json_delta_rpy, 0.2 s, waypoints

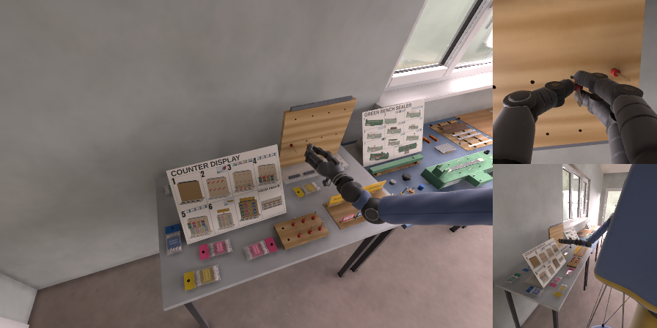R 857 -366 945, 97 25 -5, -24 95 20, 0, tips 0 -12 176, 15 8 178, -15 10 178. Base. Camera 138 -15 1597, 71 -5 -70, -8 -100 -1

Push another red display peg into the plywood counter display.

{"arm": {"position": {"x": 6.6, "y": 0.5, "z": -0.6}, "rotation": {"roll": -0.2, "pitch": -2.4, "yaw": -0.7}, "thumb": {"thumb_x": 0.0, "thumb_y": 3.6, "thumb_z": -0.6}, "index": {"index_x": 0.0, "index_y": -1.5, "index_z": -0.5}, "middle": {"middle_x": 0.0, "middle_y": -3.8, "middle_z": -0.7}}, "base": {"forward": -0.1, "left": 0.0, "turn_left": 0.0}}
